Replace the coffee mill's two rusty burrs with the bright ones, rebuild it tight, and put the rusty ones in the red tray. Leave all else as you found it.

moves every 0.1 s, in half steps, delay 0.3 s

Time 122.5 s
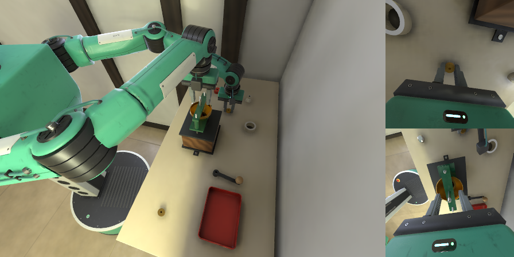C553 R499612364500600500595500470045e443561289 L533665402500600500405500530023e452587441

R498516498
R496526497
R494528497 L496494499
R494522499
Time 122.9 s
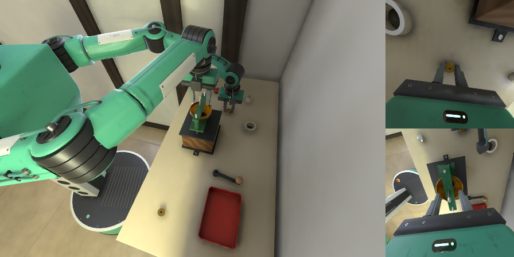C553 R499612364500600500595500470045e443561289 L534665402500600500405500530035e452587441

R496512499 L496496499
R498506500
R498502498500500500460
R498502498500500500460
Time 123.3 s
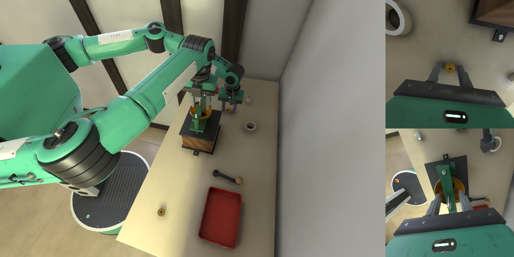C553 R499618364500600500595500470045e444564288 L534665402500600500405500530042e452587441

R498500498500500500465
hold
hold
hold
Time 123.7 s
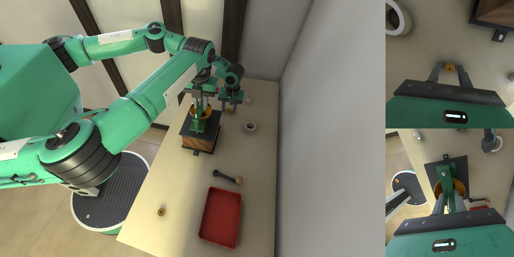C553 R499619364500600500595500470023e444565288 L533665402500600500405500530042e452587441

hold
L497498495
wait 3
R496486497
R496466497
